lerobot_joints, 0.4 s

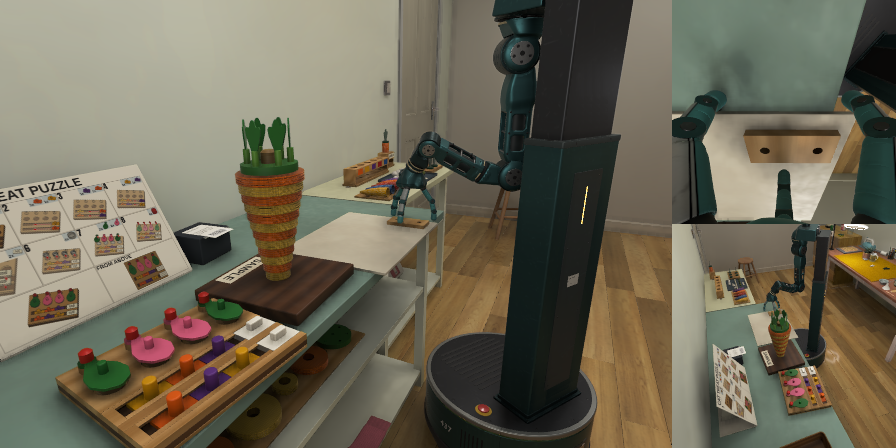R joints -56 -8 127 -24 -91 -130, 262 223 785, -8 12 -99, -100 -5 7, 145, tips 0 -81 153, 70 40 152, -70 41 152. Torso joints 632. Base. Camera -792 1048 1185, 84 -44 -30, -47 -88 -3
{"j1.pos": -56.1, "j2.pos": -8.4, "j3.pos": 127.2, "j4.pos": -24.5, "j5.pos": -90.7, "j6.pos": -130.4, "grip.pos": 98, "thumb_x.pos": 0.0, "thumb_y.pos": -80.8, "thumb_z.pos": 152.6, "index_x.pos": 70.0, "index_y.pos": 40.4, "index_z.pos": 152.2, "middle_x.pos": -70.2, "middle_y.pos": 40.5, "middle_z.pos": 152.4, "t1.pos": 631.7, "forward.pos": 0.0, "left.pos": 0.0, "turn_left.pos": 0.0}

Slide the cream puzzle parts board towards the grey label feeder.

{"j1.pos": -56.0, "j2.pos": -6.6, "j3.pos": 122.6, "j4.pos": -24.4, "j5.pos": -88.3, "j6.pos": -129.7, "grip.pos": 98, "thumb_x.pos": 0.0, "thumb_y.pos": -81.3, "thumb_z.pos": 152.6, "index_x.pos": 70.5, "index_y.pos": 40.7, "index_z.pos": 152.3, "middle_x.pos": -70.9, "middle_y.pos": 40.6, "middle_z.pos": 151.9, "t1.pos": 631.5, "forward.pos": 0.0, "left.pos": 0.0, "turn_left.pos": 0.0}
